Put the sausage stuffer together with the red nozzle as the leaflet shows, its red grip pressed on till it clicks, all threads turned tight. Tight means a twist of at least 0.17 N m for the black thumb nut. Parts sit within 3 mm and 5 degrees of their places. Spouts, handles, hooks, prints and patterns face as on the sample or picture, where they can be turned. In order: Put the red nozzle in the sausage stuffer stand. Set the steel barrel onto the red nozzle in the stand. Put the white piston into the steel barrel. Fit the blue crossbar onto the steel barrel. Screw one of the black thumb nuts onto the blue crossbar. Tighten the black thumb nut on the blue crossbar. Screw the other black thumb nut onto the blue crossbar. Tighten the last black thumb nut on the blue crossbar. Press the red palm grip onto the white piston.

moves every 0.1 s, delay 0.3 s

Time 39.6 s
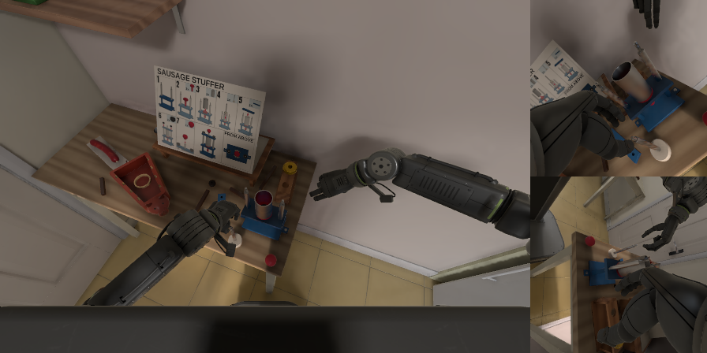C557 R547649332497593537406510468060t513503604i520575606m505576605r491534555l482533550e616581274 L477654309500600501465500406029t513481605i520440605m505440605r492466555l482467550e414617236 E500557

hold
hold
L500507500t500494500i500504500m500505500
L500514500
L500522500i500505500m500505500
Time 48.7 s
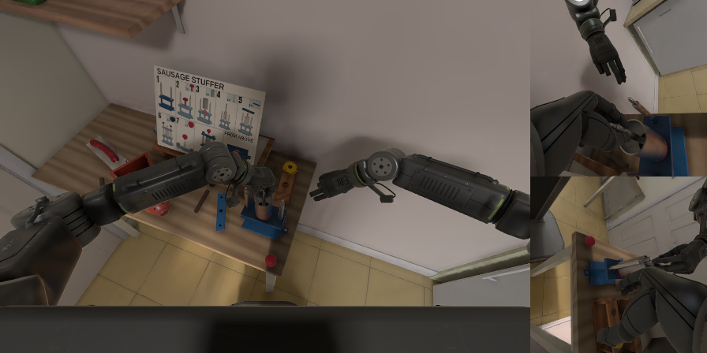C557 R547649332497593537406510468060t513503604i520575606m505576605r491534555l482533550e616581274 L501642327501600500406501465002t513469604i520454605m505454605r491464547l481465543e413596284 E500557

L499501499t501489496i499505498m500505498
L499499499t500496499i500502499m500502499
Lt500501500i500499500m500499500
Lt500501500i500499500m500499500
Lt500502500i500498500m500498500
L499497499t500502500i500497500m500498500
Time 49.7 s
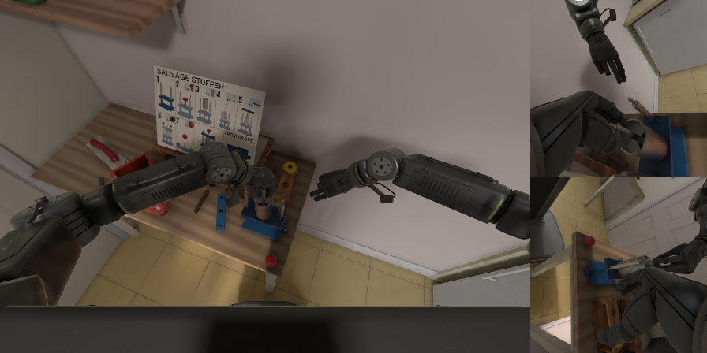C557 R547649332497593537406510468060t513503604i520575606m505576605r491534555l482533550e616581274 L500642327501600500406501465009t513472605i521451605m505451605r491464547l481465543e413596284 E500557

L488471518500503500500r500501506l501501503
L478484530501504500500l500500502
L462497533502506500500r500500504l500500501
L448504527502508500500l500500501
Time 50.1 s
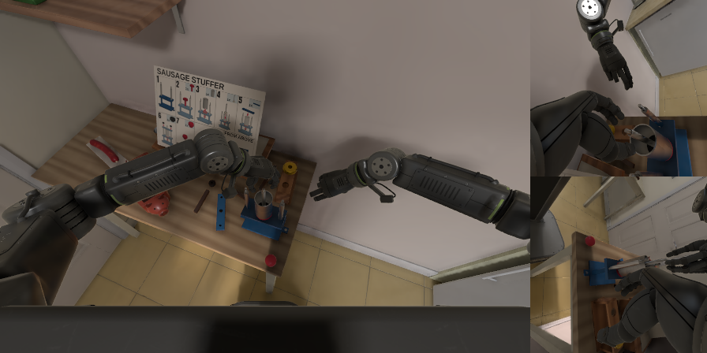C557 R547649332497593537406510468060t513503604i520575606m505576605r491534555l482533550e616581274 L500632328501600500406501466043t512488605i520433605m505433605r491465551l482466547e412592286 E500557

L441512513502509500500
L441520500501509500500
L450535494500509500500l501500501
L459550493499509501500
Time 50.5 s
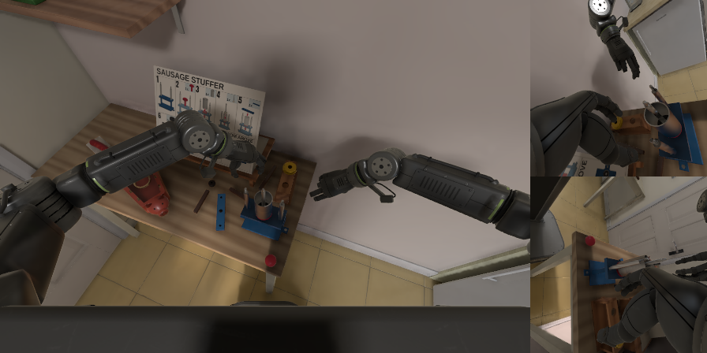C557 R547649332497593537406510468060t513503604i520575606m505576605r491534555l482533550e615581273 L487630337500600502404501473052t512493605i520429605m505429605r491466555l481466548e407588286 E500557

L469561495499509501500
L475567497498509501500l500501501e511518495
L480570498499508501500e517521499
L482571499499506501500
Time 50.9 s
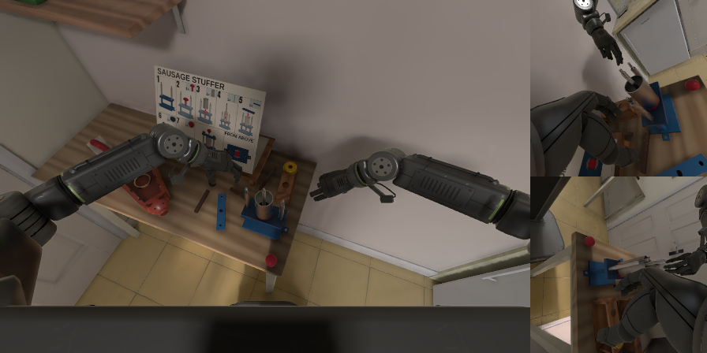C557 R547649332497593537406510468060t513503604i520575606m505576605r491534555l482533550e616581274 L472642337501600502401501483052t512493605i520429605m505429605r491466555l482466549e400588280 E500557

L484571499
L486567500
L490556499
L493542499
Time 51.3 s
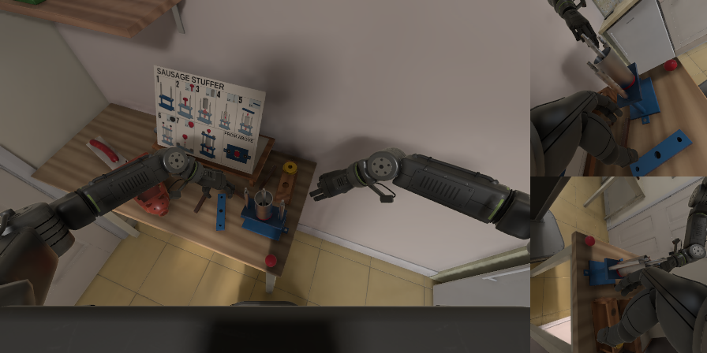C557 R547649332497593537406510468060t513503604i520575606m505576605r491534555l482533550e616580274 L465666336500600499400500491052t512493605i520429605m505429605r491466555l482467550e404594278 E500557

L496524499
L498512499
L499503499
hold
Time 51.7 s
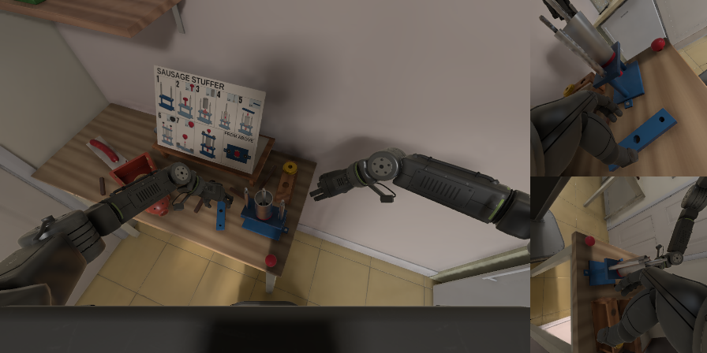C557 R547649332497593537406510468060t513503604i520575606m505576605r491534555l482533550e616580274 L461684336500600499400500492052t512493605i520429605m505429605r491466555l482467550e414602278 E500557

hold
hold
hold
L500499500
L501499500
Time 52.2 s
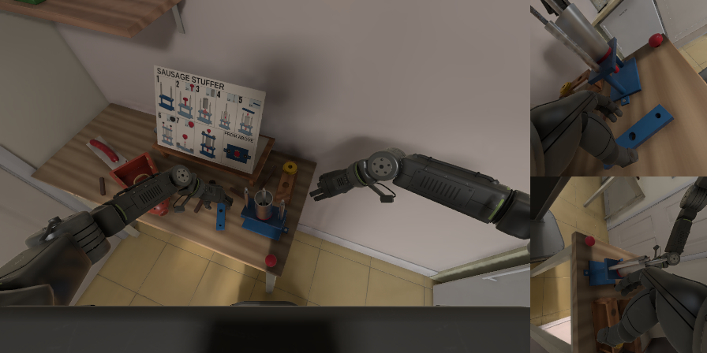C557 R547649332497593537406510468060t513503604i520575606m505576605r491534555l482533550e616581274 L461685336500600500400500492052t512493605i520429605m505429605r491466555l482467550e416603278 E500557

hold
hold
L500499499
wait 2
L500505500t500496500i500506500m501505500
L500510500
L500516500501501499500t500496500i500506500m500505500
L500519499t500496500i500505500m500505500
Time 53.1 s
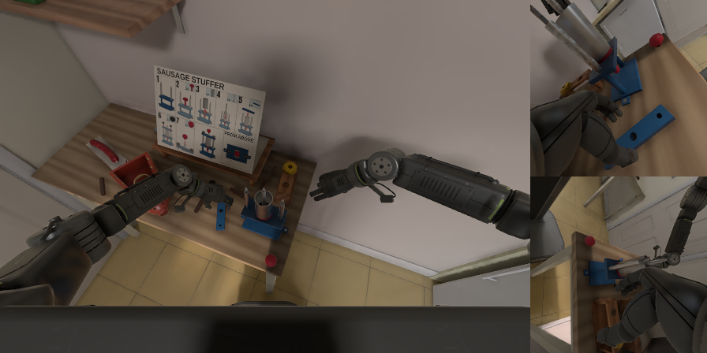C557 R547649332497593537406510468060t513503604i520575606m505576605r491534555l482533550e616581274 L461685337500600500400500492052t512493605i520429605m505429605r491466555l482467550e416603278 E500557

L500517499t500496500i500504500m500505500
L500513498t500496500i500504500m500505500
L500507498t500496500i500504500m500505500
Lt500495500i500504500m500505500
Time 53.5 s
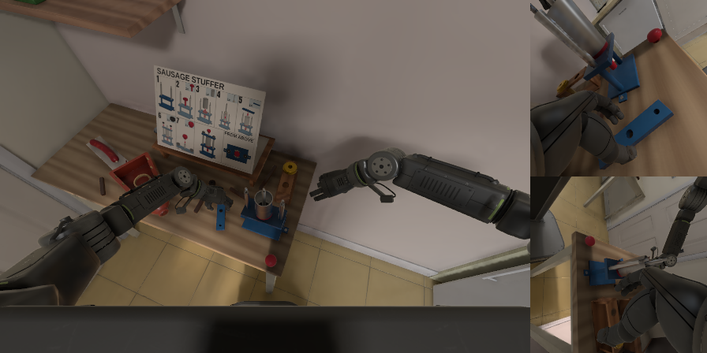C557 R547649332497593537406510468060t513503604i520575606m505576605r491534555l482533550e616580274 L461690337500600500400500493041t513489605i520436605m505435605r491466555l482467550e420605279 E500557

Lt500495500i500504500m500505500
L499500499t500495500i500504500m500499500
Lt500499500
Lt500495499i500501500m500503499
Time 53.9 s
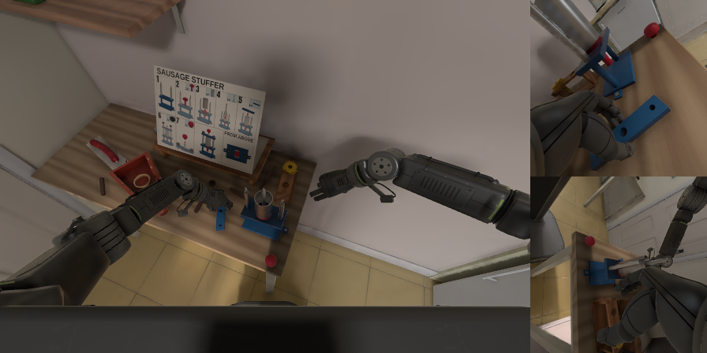C557 R547649332497593537406510468060t513503604i520575606m505576605r491534555l482533550e616581274 L461693337501600500400501493030t513484605i520441605m505441605r491466555l482467550e423606280 E500557

Lt501487497i499504499m500508498r500500498l501500498
Lt502479494i499508498m499511497
L500498499t502478493i499510497m499511496r500500498
L500497499i499511497r500500498l501500498
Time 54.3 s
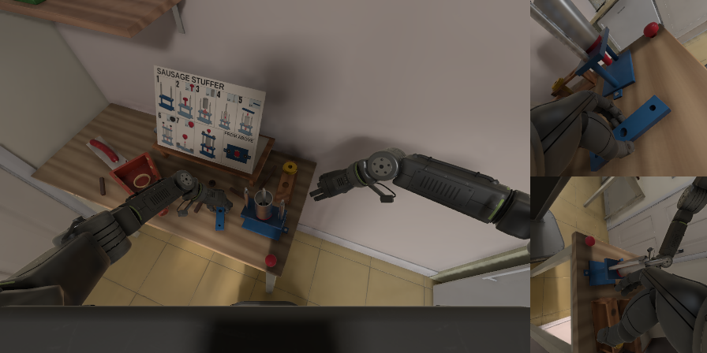C557 R547649332497593537406510468060t513503604i520575606m505576605r491534555l482533550e616581274 L461693337500600500400500493028t513482605i520442605m505441605r491466555l482467550e423606280 E500557

L500492499m500511496r500500498
L500487499r500500498l500500498
L500485499r500500498l500500498
L499485499
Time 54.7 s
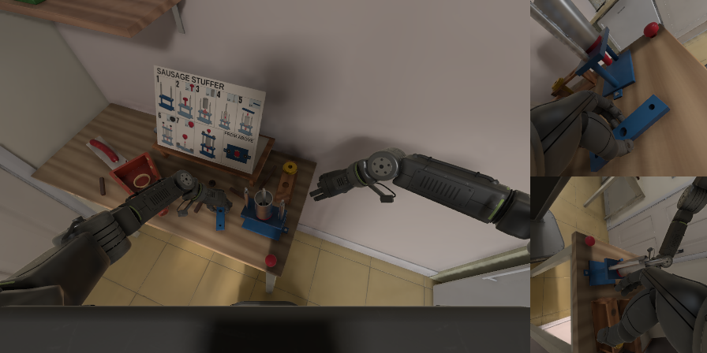C557 R547649332497593537406510468060t513503604i520575606m505576605r491534555l482533550e616581274 L461693337500600500400500493024t513480604i520443605m505443605r491466553l482467548e423606280 E500557

L500489498r500500498l500499498
hold
L500497499r500499498l500499498
L500498499
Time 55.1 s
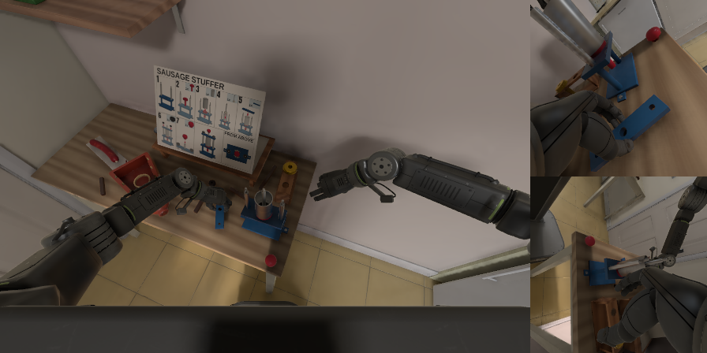C557 R547649332497593537406510468060t513503604i520575606m505576605r491534555l482533550e616580274 L461689337500600500400500493024t513480604i520443605m505443605r492466551l482467546e420605279 E500557

hold
Lr500499499l500499499
L499494499500498500500
L499485500500496500500e488492501
L499472502500492500500
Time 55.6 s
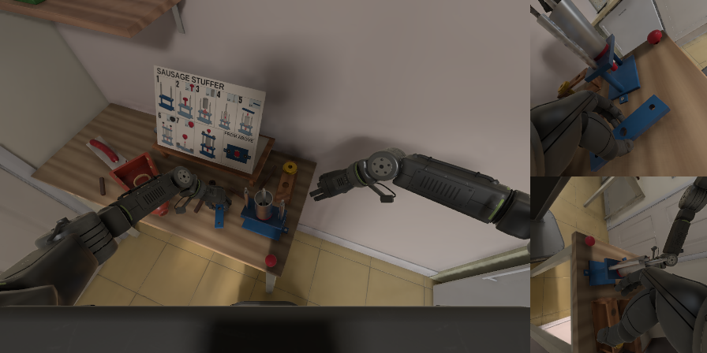C557 R547649332497593537406510468060t513503604i520575606m505576605r491534555l482533550e616580273 L461688337500600500400500493024t513480604i520443605m505443605r492465548l482466543e418605278 E500557

L498458504500486500500
L498449505500481500500
L497445505499478500500
L497445506499477499500
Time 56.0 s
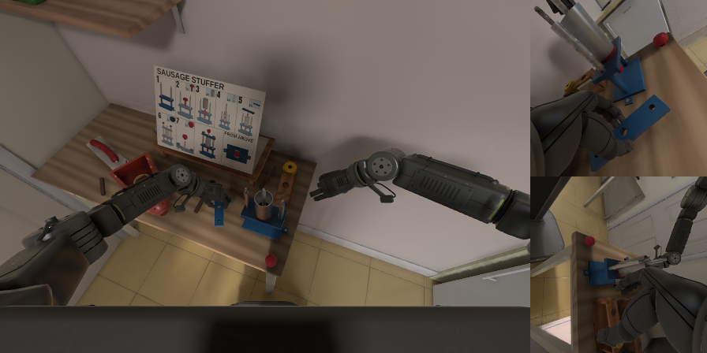C557 R547649332497593537406510468060t513503604i520575606m505576605r491534555l482533550e616581273 L461683337500600500401500487024t513480604i520443605m505443605r492465548l482465543e415603278 E500557

L497447506500477499500
L498449506500477499500
L497451506500476500500
L497451507499476500500
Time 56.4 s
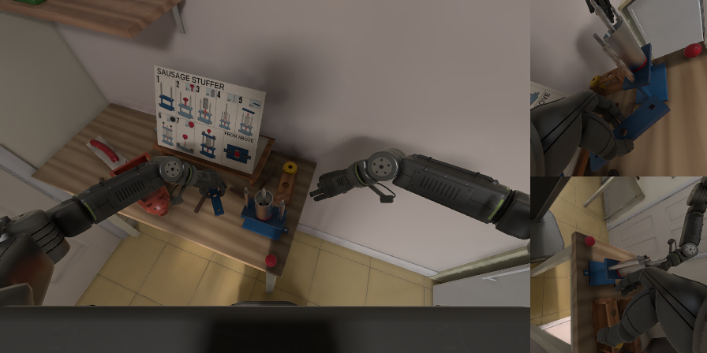C557 R547649332497593537406510468060t513503604i520575606m505576605r491534555l482533550e616581274 L460665340500600500407500464024t513480604i520443605m505443605r492465548l482465543e403595275 E500557

L496452507499476500500
L496452508500476499500
L496452509500476500500
L496451509500476500500t501480494m499512496r500499499
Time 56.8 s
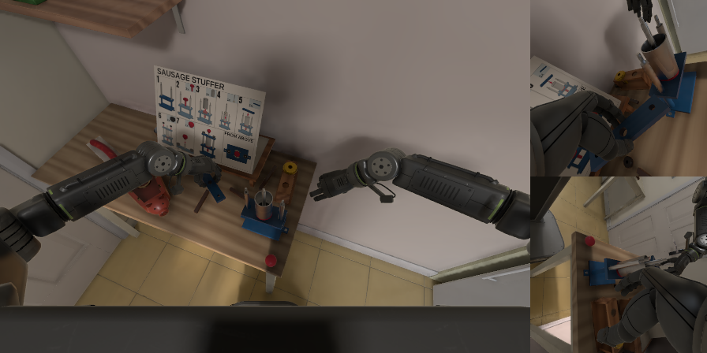C557 R547649332497593537406510468060t513503604i520575606m505576605r491534555l482533550e616581274 L459649342500600500420500440024t513480604i520443605m505443605r492465548l482465543e396589273 E500557

L498449509500477500500e497487508
L498447510500477500500e499486511
L499445511500478500500
L499449510500480500500
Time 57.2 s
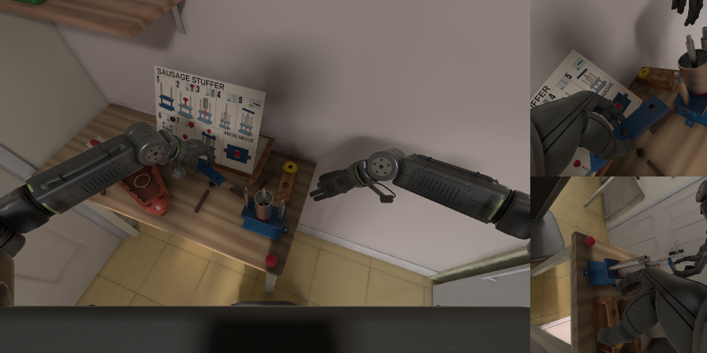C557 R547649332497593537406510468060t513503604i520575606m505576605r491534555l482533550e616581274 L458634345500600500439500421024t513480604i520443605m505443605r492464547l482465543e393585272 E500557

L500458508500484500500
L500471505500490500500
L500484502
L500492500500498500500
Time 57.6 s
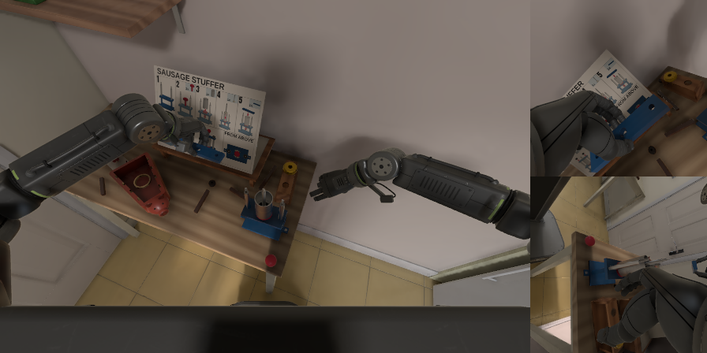C557 R547649332497593537406510468060t513503604i520575606m505576605r491534555l482533550e616581274 L457617349500600500460500409024t513480604i520443605m505443605r492464547l482465542e393580276 E500557

hold
hold
hold
hold
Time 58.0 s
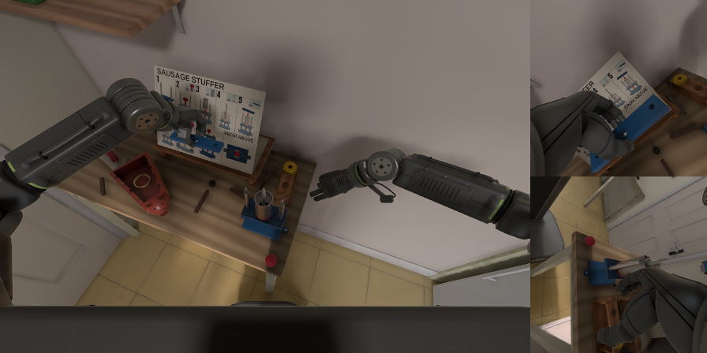C557 R547649332497593537406510468060t513503604i520575606m505576605r491534555l482533550e616581274 L457611350500600499466499406024t513480604i520443605m505443605r492464547l482465542e393579278 E500557

hold
hold
L500500498
hold
hold
Lt500480494
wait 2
B499498496
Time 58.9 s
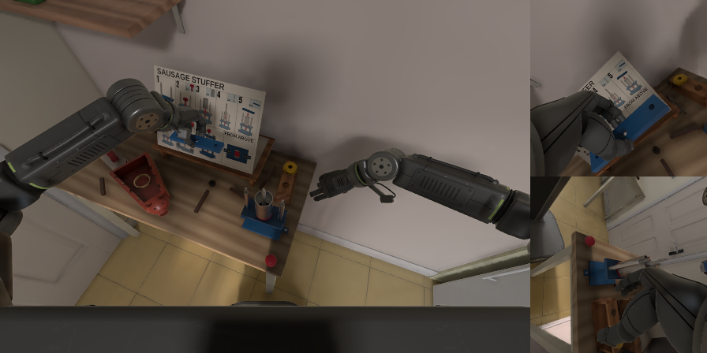C557 R547649332497593537406510468060t513503604i520575606m505576605r491534555l482533550e616581274 L457611350500600499466499406024t513480604i520443605m505443605r492464547l482465542e393579278 E500557

B498491484
B495482467
B492473451
B490466440
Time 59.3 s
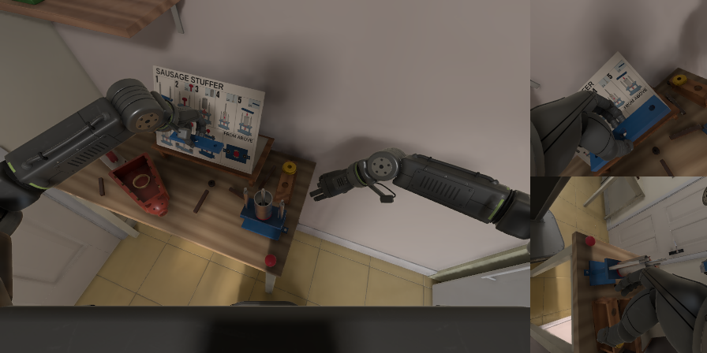C557 R548649332497593537406510468060t513503604i520575606m505576605r491534555l482533550e616581274 L457612350500600499466499406024t512480604i520443605m505443606r492464547l482465542e394579277 E500557

B489462434
B489462433
B489465437
B491470446
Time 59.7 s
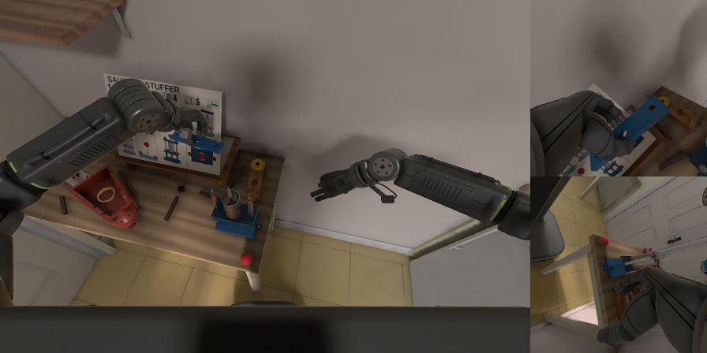C557 R548649332497593537406510468060t513503604i520575606m505576605r491534555l482533550e613580276 L458612350500600499466499406024t512480604i520443605m505443606r492464547l482465542e391579275 E500557

B493478460
B497487477
hold
hold
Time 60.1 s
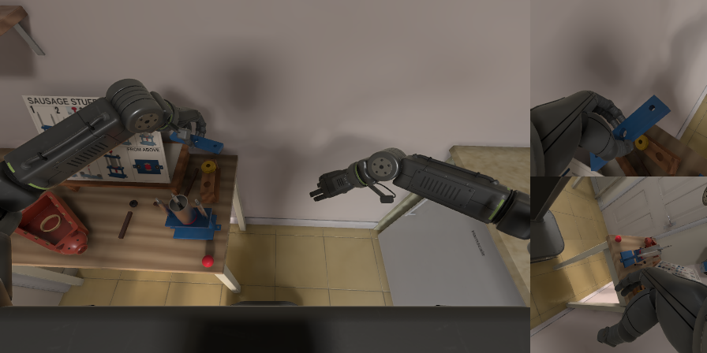C557 R546649332497593537406509468060t513503604i520575606m505576605r491534555l482533550e612581276 L457611350500600499466499406024t512480604i520443605m505443606r492464547l482465542e389579276 E500557

hold
hold
hold
hold
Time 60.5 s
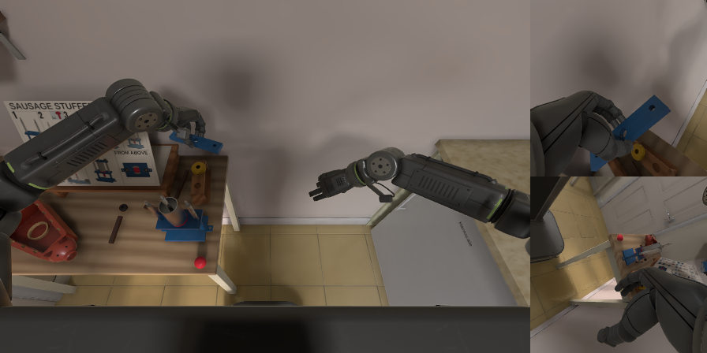C557 R547649332497593537406510468060t513503604i520575606m505576605r491534555l482533550e616581274 L457612350500600499466499406024t512480604i520443605m505443606r492464547l482465542e393579278 E500557

hold
hold
hold
hold
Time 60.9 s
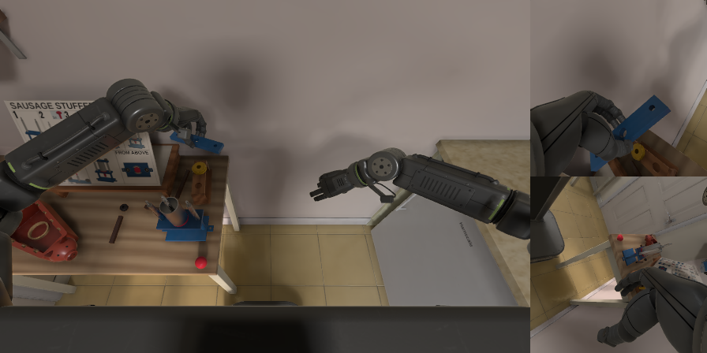C557 R547649332497593537406510468060t513503604i520575606m505576605r491534555l482533550e615581274 L457611350500600499466499406024t512480604i520443605m505443606r492464547l482465542e393579278 E500557

hold
Lt502480495m500512495
hold
L498501495500499500500
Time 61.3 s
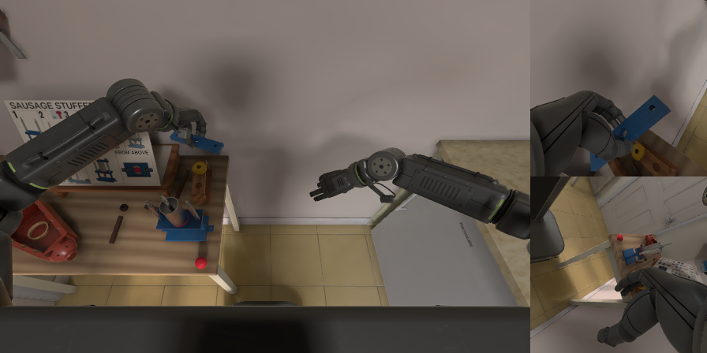C557 R547649332497593537406510468060t513503604i520575606m505576605r491534555l482533550e616581273 L457612350500600499466499406024t512480604i520443605m505443606r492464547l482465542e394579278 E500557

L494504489500498500500
L487510478500495500500
L478516466500490500500
L470521456500486500500
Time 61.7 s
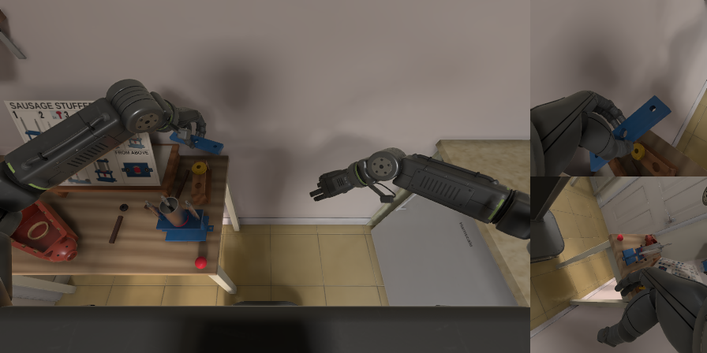C557 R547649332497593537406510468060t513503604i520575606m505576605r491534555l482533550e616581273 L457612349500600499466499406025t512481605i520444605m505444605r492464547l482465542e393579278 E500557

L464524451500484500500
L461526450500483500500
L460527453500483500500
L464525459500485500500t502478494
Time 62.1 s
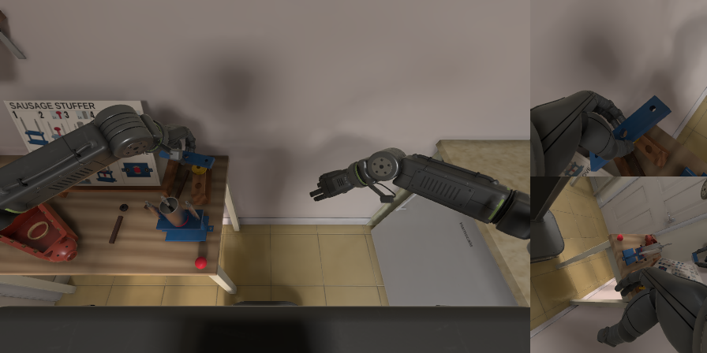C557 R547649332497593537406510468060t513503604i520575606m505576605r491534555l482533550e616581273 L450617339500600500477500403025t512481605i520444605m505444605r492464547l482465542e387578269 E500557

L471521469500489500500
L481515479
L490508489
L496503495499499501500
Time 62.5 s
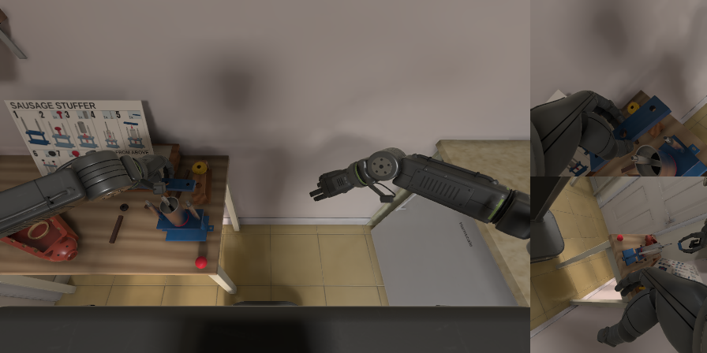C557 R547649332497593537406510468060t513503604i520575606m505576605r491534555l482533550e616581274 L438626324501600500496500400024t512481605i520444605m505444605r492464547l482465542e379572254 E500557

L499500498
hold
hold
L500500499500498500500
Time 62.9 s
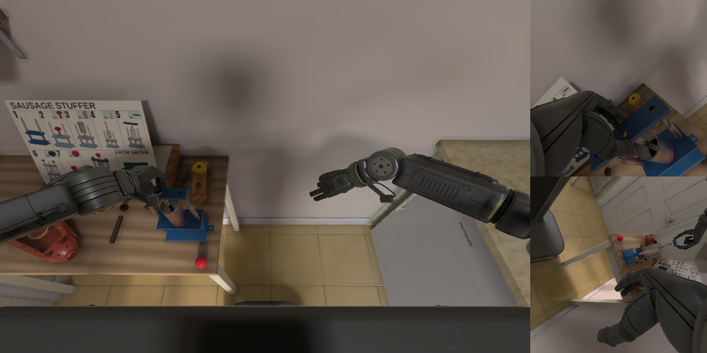C557 R547649332497593537406510468060t513503604i520575606m505576605r491534555l482533550e616581274 L434629321500600500499500400024t512481605i520444605m505444605r492464547l482465542e377568249 E500557

L501501500499497501500
hold
hold
hold
hold
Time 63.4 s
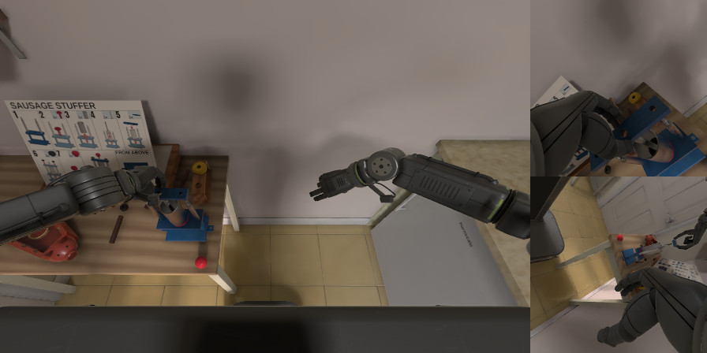C557 R547649332497593537406510468060t513503604i520575606m505576605r491534555l482533550e616581274 L434630321500600499501499400024t512481605i520444605m505444605r492464547l482465542e377569249 E500557

L500499498t503479494
L500500498
L500501499
L500503499
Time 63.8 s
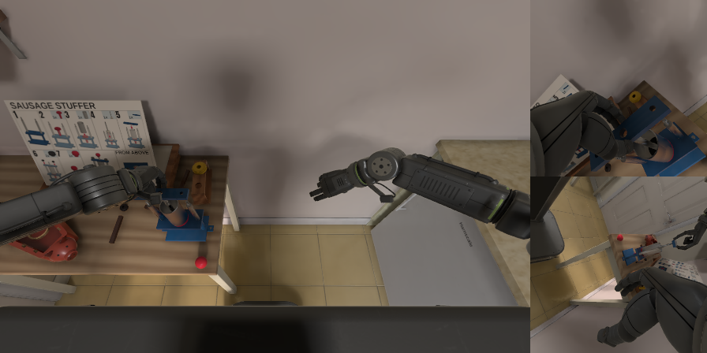C557 R547649332497593537406510468060t513503604i520575606m505576605r491534555l482533550e616581274 L434630321499600499502499400024t512481605i520444605m505444605r492464547l482465542e378570250 E500557

L500505499
L500506499
L500506499
L500506499
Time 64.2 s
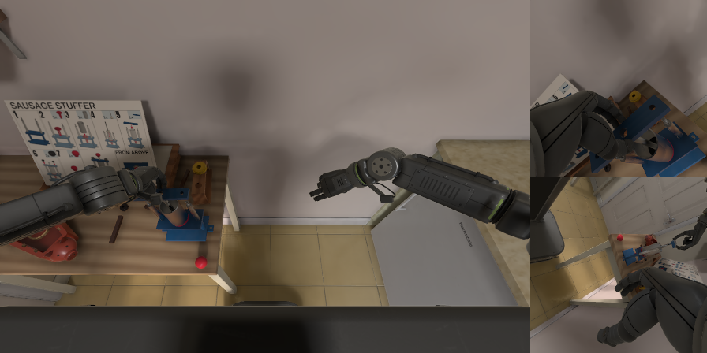C557 R547649332497593537406510468060t513503604i520575606m505576605r491534555l482533550e616581274 L434631321499600499502499400024t513481605i520444605m505444605r492464547l482465542e378570250 E500557

L500506499
L500506499
L500506499
L501506499
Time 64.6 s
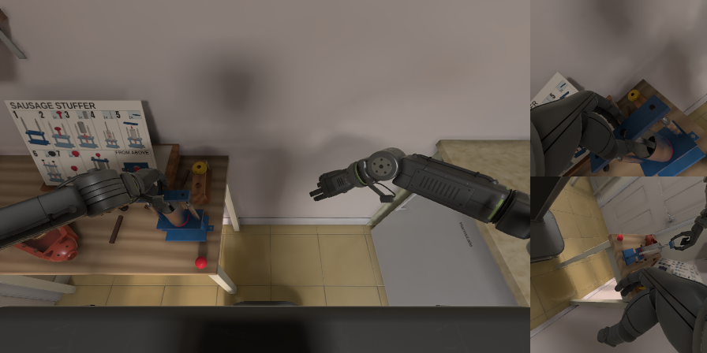C557 R547649332497593537406510468060t513503604i520575606m505576605r491534555l482533550e616581274 L434633321499600499502499400024t513481605i520444605m505444605r492464547l482465542e378571250 E500557

L501506499
L501506498
L500507498
L500507498
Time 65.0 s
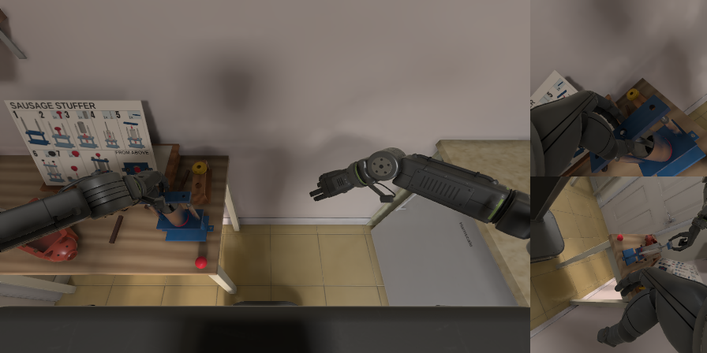C557 R547649332497593537406510468060t513503604i520575606m505576605r491534555l482533550e616581274 L434636321499600499502499400024t513481605i520444605m505444605r492464547l482465542e379572250 E500557

L500507499t501478494
L500506499
L501506499
L501506499
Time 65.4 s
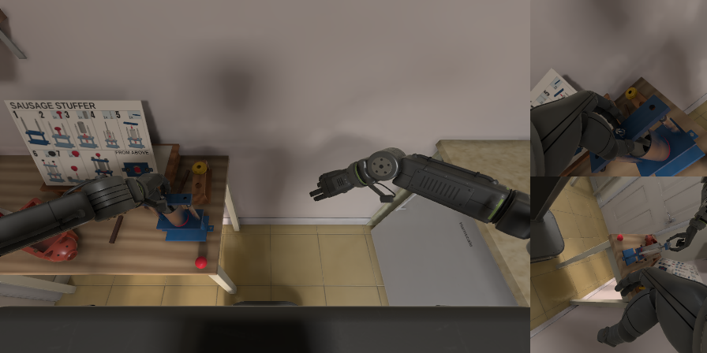C557 R547649332497593537406510468060t513503604i520575606m505576605r491534555l482533550e616581274 L434638321499600499502499400024t513481605i520444605m505444605r492464547l482465542e379573250 E500557

L501506499
L500506499
L500507499
L500507499
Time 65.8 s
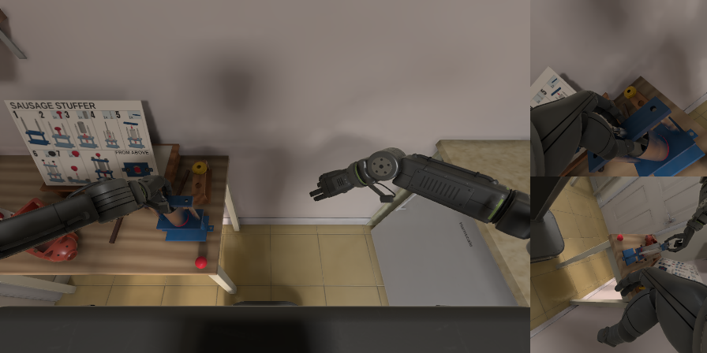C557 R547649332497593537406510468060t513503604i520575606m505576605r491534555l482533550e616581274 L434641321499600499502499400024t513481605i520444605m505444605r492464547l482465542e379575250 E500557

L500507499
L500506499
L500506499
hold
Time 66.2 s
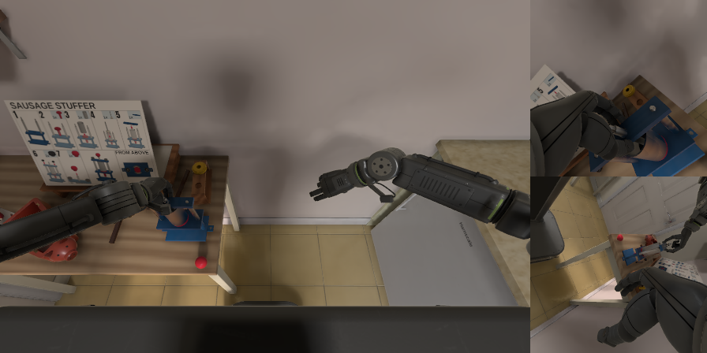C557 R547649332497593537406510468060t513503604i520575606m505576605r491534555l482533550e616581274 L434643321499600499502499400024t513481605i520444605m505444605r492464547l482465542e380576250 E500557

hold
hold
Lt501483496i499507498m500508497
Lt500494499i500503499m500503499
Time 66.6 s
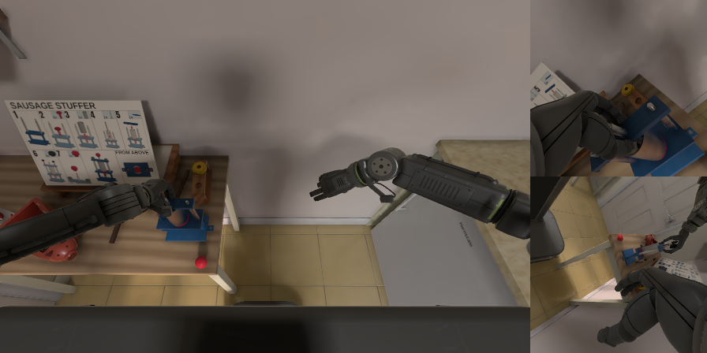C557 R547649332497593537406510468060t513503604i520575606m505576605r491534555l482533550e616581274 L434645321499600499502499400024t513481605i520444605m505444605r492464547l482465542e380577250 E500557

Lt500501500i500499500m500499500
Lt500501500m500499500
Lt500501500i500498500m500498500
L500497498t500502500i500497500m500498500
L500489498t500505499i500494500m500494500r500501501l500500501
L500478499500499500500t500509499i500489500m500489500
L497465502501495499500t500506500i500491500r500502505l501502504
L492457506503491499500t500503500r500501503l501503504
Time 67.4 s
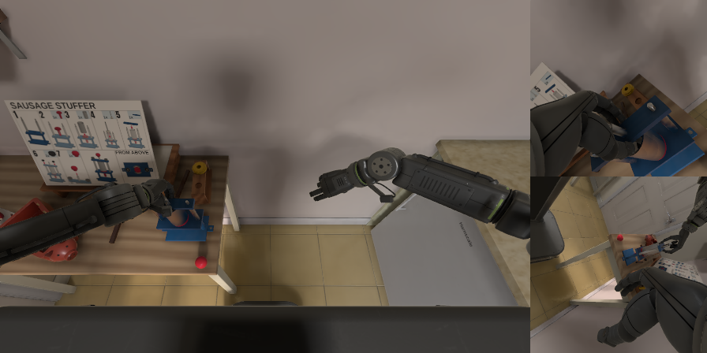C557 R547649332497593537406510468060t513503604i520575606m505576605r491534555l482533550e616581274 L434645321499600499502499400031t512484605i520441605m506441605r492464547l482465542e380577250 E500557

L482464513505486499500r500501506l500502505
L471478521506483500500l500500503
L461494525507480500500r500500504l500500502e499494502
L455504526507478500500l501500501
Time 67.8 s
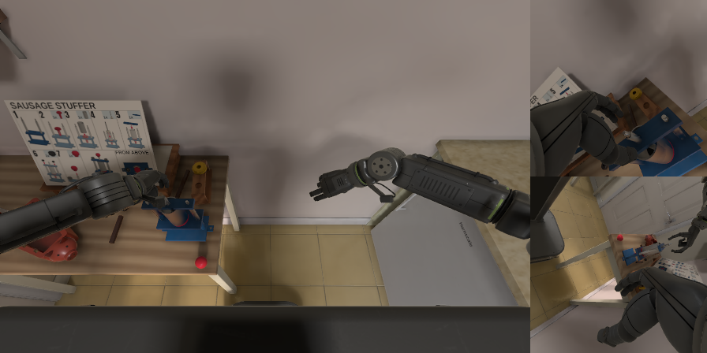C557 R547649332497593537406510468060t513503604i520575606m505576605r491534555l482533550e616581274 L432634322500600500508500400048t512491604i520431605m506431605r492466551l482467546e379573250 E500557

L452510522508477499500l500500501
L452513516508477499500l500500501
L451515509507476499500
L451516505506476498500
